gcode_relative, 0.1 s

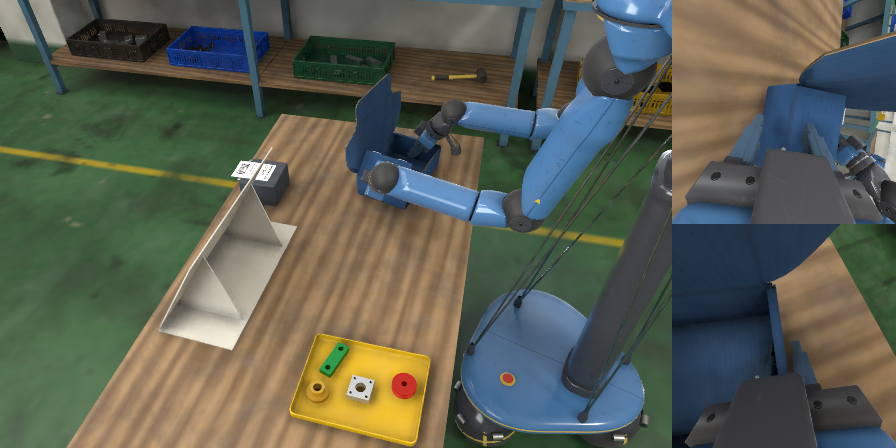R 581 -124 26, 55 -9 -83, 3 -99 13, 25. L 575 145 87, 44 -60 -67, 2 -74 67, 57. Base. Camera 28 1172 1027, 40 -61 -69, -85 -52 -4

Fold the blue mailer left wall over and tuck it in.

T2 G91 G1 X0.0 Y0.0 Z0.0 A0.0 B0.0 C0.0 S56.7
